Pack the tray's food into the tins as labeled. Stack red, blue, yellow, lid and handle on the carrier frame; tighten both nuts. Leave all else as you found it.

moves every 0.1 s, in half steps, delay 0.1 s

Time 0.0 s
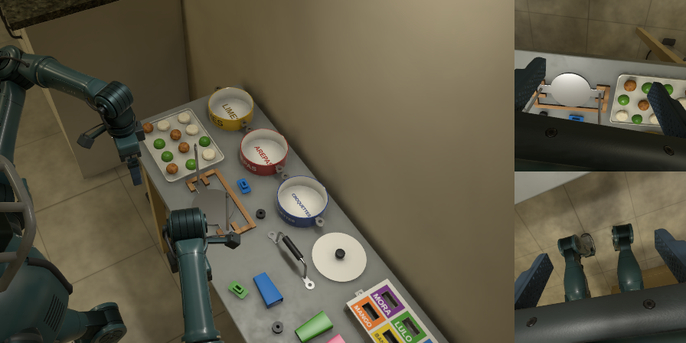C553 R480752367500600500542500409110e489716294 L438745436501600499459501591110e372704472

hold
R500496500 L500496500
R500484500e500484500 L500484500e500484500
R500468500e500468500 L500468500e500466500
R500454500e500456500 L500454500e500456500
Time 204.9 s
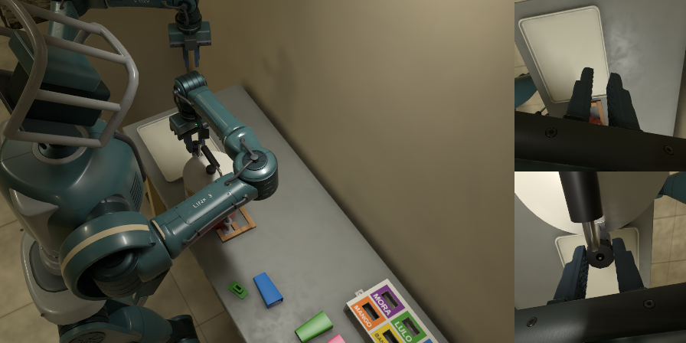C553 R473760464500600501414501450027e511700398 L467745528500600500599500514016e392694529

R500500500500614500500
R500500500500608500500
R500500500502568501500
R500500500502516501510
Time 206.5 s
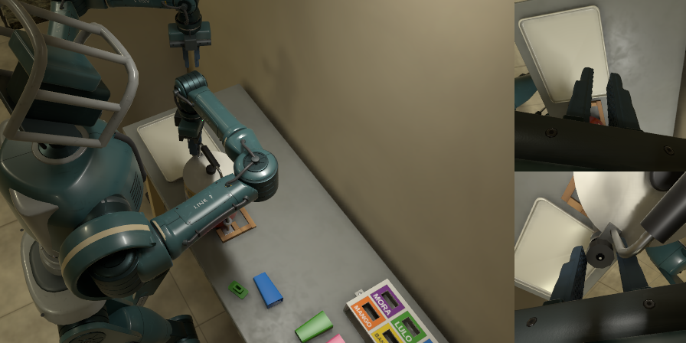C553 R473760464500600501482501402032e511701398 L467745528500600500599500514016e392694529

R500500500500546500488
R500500500500592500500
R500500500500614500500
R500500500500614500500
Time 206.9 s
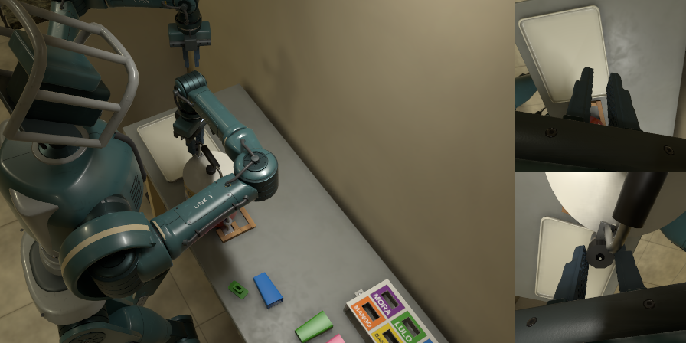C553 R473760464500600501443501418027e511701398 L467745528500600500599500514016e392694529

R500500500500616500500
R500500500500614500490
R500500500500614500500
R500500500500608500500
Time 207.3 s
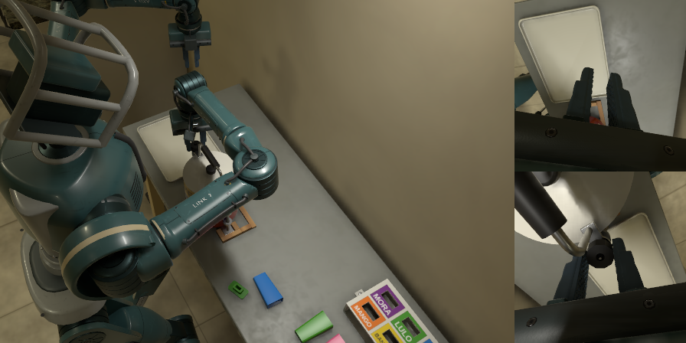C553 R473760464501600501401501486027e511700398 L467745528500600500599500514016e392694529

R500500500500570500500
R500500500500520500510
R500500500500458500505
R500500500500410500500
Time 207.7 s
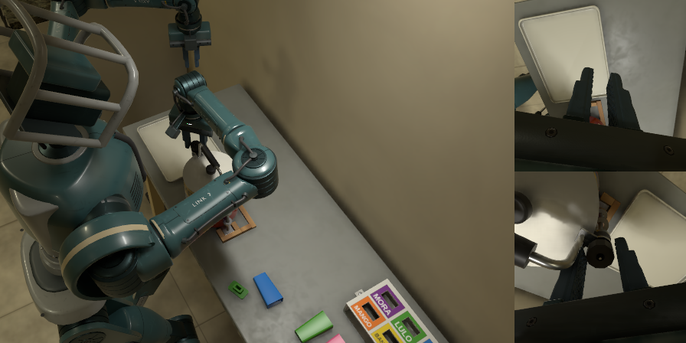C553 R473760464501600501403501523036e511699399 L467745528500600500599500514016e392694529

R500500500500388500500
R500500500500386500500
R500500500500384500500
R500500500500384500500
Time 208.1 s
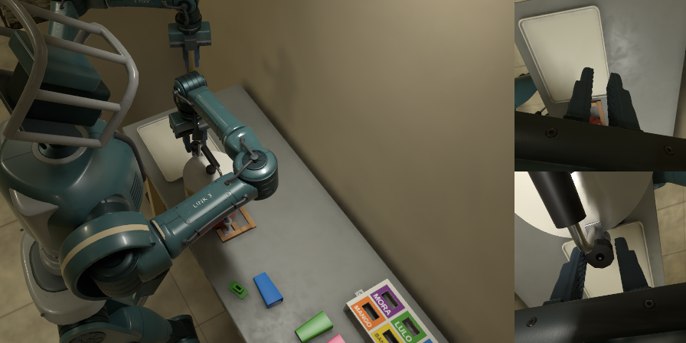C553 R473760464500600501416501446032e511700398 L467745528500600500599500514016e392694529

R500500500500386500500
R500500500500394500500
R500500500500434500500
R500500500500484500488
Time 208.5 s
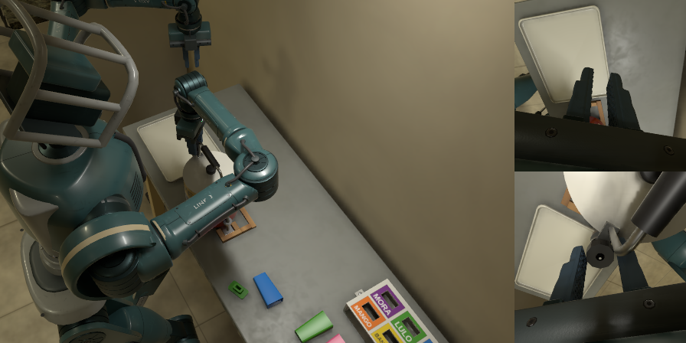C553 R473760464500600501477501403032e511701398 L467745528500600500599500514016e392694529

R500500500500544500500
R500500500500590500500
R500500500500612500500
R500500500499616502500
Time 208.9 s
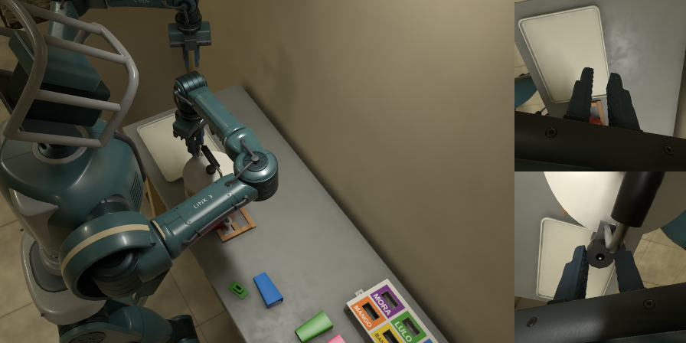C553 R473760464500600501442501419027e511701398 L467745528500600500599500514016e392694529

R500500500499614502500
R500500500500616500490
R500500500500614500500
R500500500500606500500
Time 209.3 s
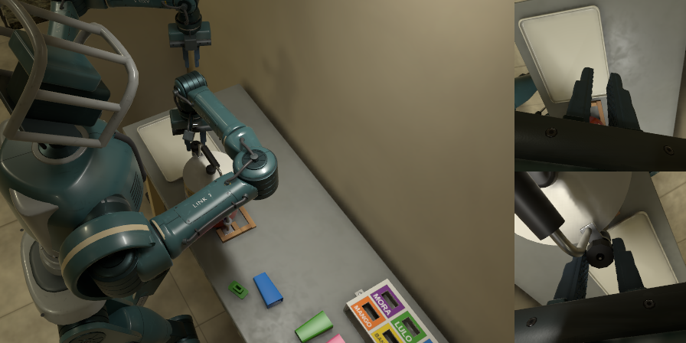C553 R473760464500600501401500489026e511700398 L467745528500600500599500514016e392694529

R500500500500568500500
R500500500500516500510
R500500500500454500505
R500500500500410500500
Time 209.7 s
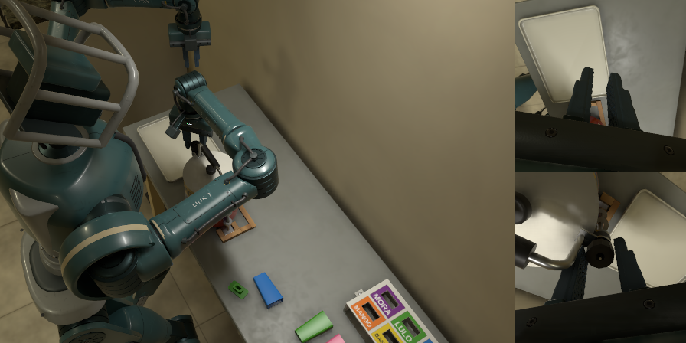C553 R473760464501600501403500523034e511699399 L467745528500600500599500514016e392694529

R500500500500390500500
R500500500500386500500
R500500500500384500500
R500500500500384500500
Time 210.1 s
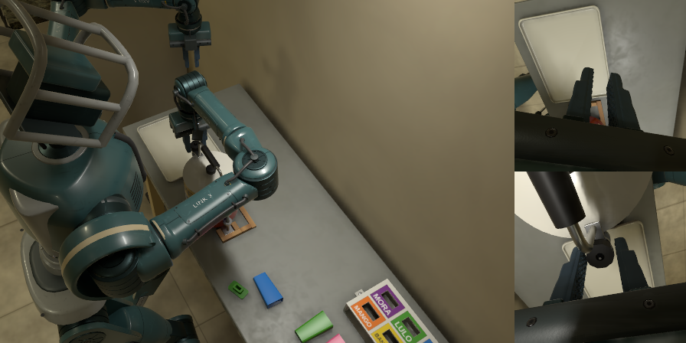C553 R473760464500600501415501447031e511700398 L467745528500600500599500514016e392694529

R500500500500384500500
R500500500500392500500
R500500500500434500500
R500500500500486500488
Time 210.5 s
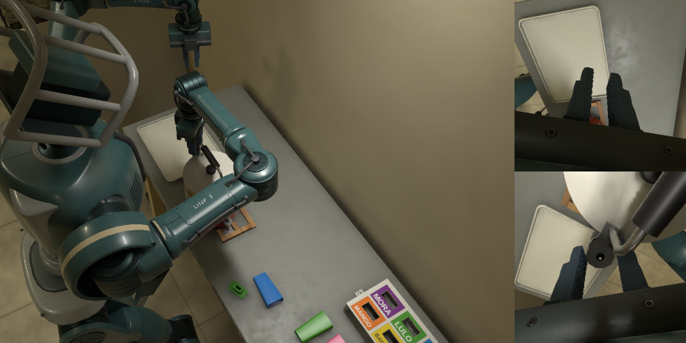C553 R473760464500600501477501403031e511701398 L467745528500600500599500514016e392694529

R500500500500546500500
R500500500500590500500
R500500500500610500500
R500500500500614500492
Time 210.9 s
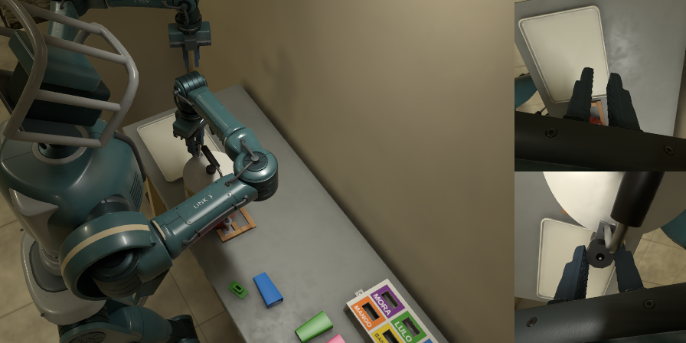C553 R473760464500600501442501419026e511701398 L467745528500600500599500514016e392694529

R500500500500616500500
R500500500500614500500
R500500500500616500500
R500500500500608500500
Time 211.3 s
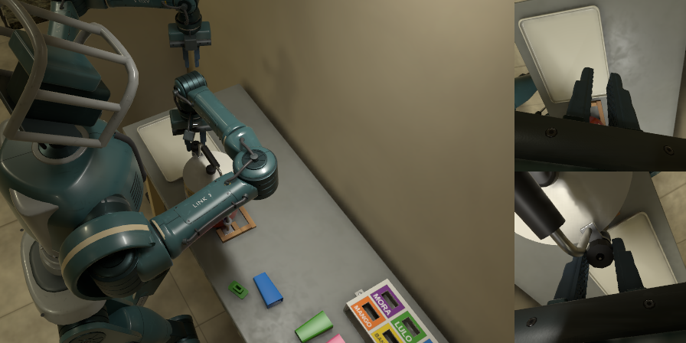C553 R473760464500600501401501489026e511700399 L467745528500600500599500514016e392694529

R500500500500566500500
R500500500500516500510
R500500500500456500506
R500500500500410500500
